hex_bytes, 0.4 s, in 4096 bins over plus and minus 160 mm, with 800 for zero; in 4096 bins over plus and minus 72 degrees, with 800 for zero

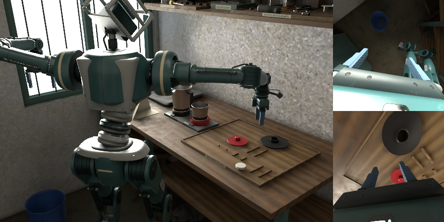R 437 668 1498, 0 100 0, 3 0 -100, 60. L -644 494 1608, 0 100 -1, 100 0 -7, 110. Base. Camera 779, -1 38 93, 100 3 0

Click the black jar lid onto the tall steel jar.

A91A87997809801739753800800800800800800000800800800
